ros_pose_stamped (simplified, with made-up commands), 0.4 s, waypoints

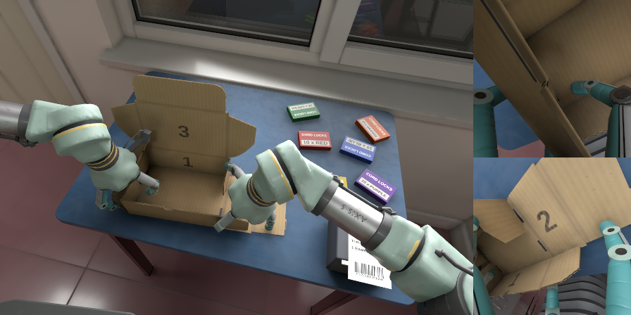R 463 -199 42, 14 30 -94, -93 -30 -23, 137, tips 0 -105 133, 71 40 147, -36 22 150. L 496 40 34, 11 -8 -99, -6 -100 7, 63, tips 0 37 139, 33 -23 139, -35 -23 142. Base. Camera 194 -214 620, 58 4 -81, 10 -99 2
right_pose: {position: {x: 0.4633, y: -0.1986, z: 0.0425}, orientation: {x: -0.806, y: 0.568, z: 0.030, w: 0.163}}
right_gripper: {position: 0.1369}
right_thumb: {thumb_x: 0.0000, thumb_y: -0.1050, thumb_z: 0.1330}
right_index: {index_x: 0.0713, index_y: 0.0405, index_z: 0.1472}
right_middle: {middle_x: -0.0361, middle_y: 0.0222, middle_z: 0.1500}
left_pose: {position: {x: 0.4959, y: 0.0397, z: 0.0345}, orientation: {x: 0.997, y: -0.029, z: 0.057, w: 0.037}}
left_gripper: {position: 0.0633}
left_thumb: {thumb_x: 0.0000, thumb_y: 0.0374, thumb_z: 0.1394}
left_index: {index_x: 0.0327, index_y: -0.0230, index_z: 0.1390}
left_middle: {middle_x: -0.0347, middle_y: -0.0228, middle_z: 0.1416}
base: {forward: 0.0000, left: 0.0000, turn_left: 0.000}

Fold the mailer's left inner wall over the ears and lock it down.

right_pose: {position: {x: 0.4604, y: -0.1981, z: 0.0244}, orientation: {x: -0.800, y: 0.571, z: 0.058, w: 0.173}}
right_gripper: {position: 0.1221}
right_thumb: {thumb_x: 0.0000, thumb_y: -0.0973, thumb_z: 0.1381}
right_index: {index_x: 0.0703, index_y: 0.0445, index_z: 0.1452}
right_middle: {middle_x: -0.0318, middle_y: 0.0189, middle_z: 0.1490}
left_pose: {position: {x: 0.4912, y: 0.0452, z: 0.0133}, orientation: {x: 0.998, y: -0.027, z: 0.060, w: 0.002}}
left_gripper: {position: 0.0582}
left_thumb: {thumb_x: 0.0000, thumb_y: 0.0364, thumb_z: 0.1374}
left_index: {index_x: 0.0324, index_y: -0.0168, index_z: 0.1391}
left_middle: {middle_x: -0.0333, middle_y: -0.0201, middle_z: 0.1398}
base: {forward: 0.0002, left: -0.0001, turn_left: 0.000}
